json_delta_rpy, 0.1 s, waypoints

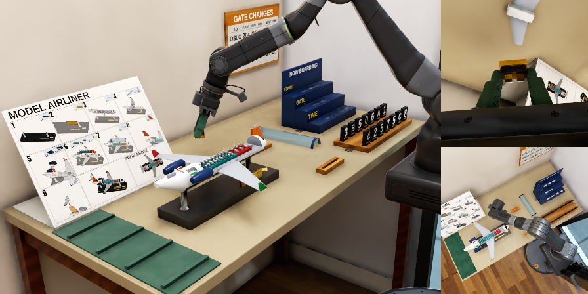R 653 350 103, 28 26 -93, -69 72 0, 33. Base. Camera -342 1382 596, 62 -70 -36, -76 -65 -4

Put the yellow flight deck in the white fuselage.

{"arm": {"position": {"x": -95.5, "y": 2.9, "z": 34.2}, "rotation": {"roll": -0.3, "pitch": 0.5, "yaw": 23.0}, "grip": 0.21}, "base": {"forward": 0.4, "left": 0.4, "turn_left": 0.0}}
